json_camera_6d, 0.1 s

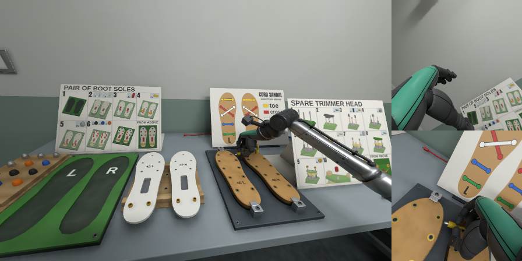R 188 101 544, -21 91 36, -13 -40 91, 0, tips 18 36 106, 19 56 110, 7 44 63, -10 42 56, -22 41 51. L -273 -206 133, -13 30 94, 6 95 -30, 96, tips 15 12 123, 21 -106 124, 4 -106 125, -13 -107 122, -28 -104 102. Base. Head -8 6. Camera 329, 4 -92 -40
{"right": {"position": [0.188, 0.101, 0.544], "rotation": [-0.968, -0.144, -0.206, -0.134, -0.397, 0.908], "gripper": 0.000, "thumb": [0.018, 0.036, 0.106], "index": [0.019, 0.056, 0.110], "middle": [0.007, 0.044, 0.063], "ring": [-0.010, 0.042, 0.056], "little": [-0.022, 0.041, 0.051]}, "left": {"position": [-0.273, -0.206, 0.133], "rotation": [0.989, -0.016, 0.146, 0.059, 0.954, -0.296], "gripper": 0.096, "thumb": [0.015, 0.012, 0.123], "index": [0.021, -0.106, 0.124], "middle": [0.004, -0.106, 0.125], "ring": [-0.013, -0.107, 0.122], "little": [-0.028, -0.104, 0.102]}, "base": [0.000, 0.000, 0.000], "head": [-0.141, 0.098]}

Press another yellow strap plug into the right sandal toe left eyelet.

{"right": {"position": [0.188, 0.100, 0.544], "rotation": [-0.968, -0.145, -0.206, -0.134, -0.397, 0.908], "gripper": 0.000, "thumb": [0.018, 0.039, 0.104], "index": [0.020, 0.053, 0.105], "middle": [0.007, 0.044, 0.069], "ring": [-0.010, 0.041, 0.060], "little": [-0.021, 0.039, 0.055]}, "left": {"position": [-0.273, -0.206, 0.133], "rotation": [0.989, -0.017, 0.144, 0.060, 0.953, -0.296], "gripper": 0.096, "thumb": [0.015, 0.012, 0.123], "index": [0.021, -0.106, 0.124], "middle": [0.004, -0.106, 0.125], "ring": [-0.013, -0.107, 0.122], "little": [-0.028, -0.104, 0.102]}, "base": [0.000, 0.000, 0.000], "head": [-0.140, 0.099]}
